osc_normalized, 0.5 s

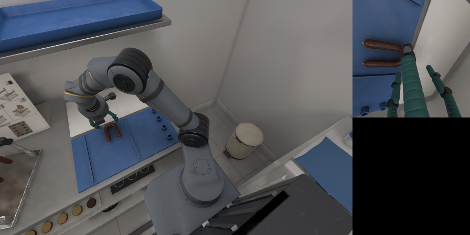R 561 234 60, 34 -1 -94, 48 86 16, 85. Base. Camera 3 132 668, 51 -30 -81, -50 -87 0

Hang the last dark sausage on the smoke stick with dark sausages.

[0.012, -0.004, -0.118, 0.011, 0.256, -0.001, -0.32, 0.000, 0.000, 0.000]
